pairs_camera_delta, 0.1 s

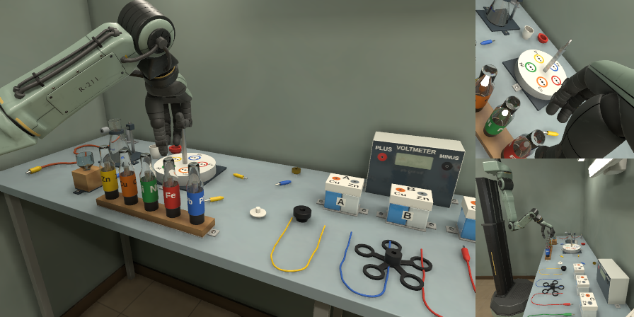R -155 -36 699, 0 93 36, 6 -36 93, 46, tips 20 23 149, 31 88 150, 8 88 150, -13 48 80. Base. Camera 427, -1 -93 -37

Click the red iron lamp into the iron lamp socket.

position x=+0 y=+5 z=+1 rotation rx=+0.0 ry=-0.5 rz=-0.3 grip=-5 thumb thumb_x=+0 thumb_y=+3 thumb_z=+0 index index_x=+0 index_y=-4 index_z=+0 middle middle_x=+0 middle_y=-3 middle_z=+0 ring ring_x=+0 ring_y=+0 ring_z=+1 | base forward=+0 left=+0 turn_left=+0.0
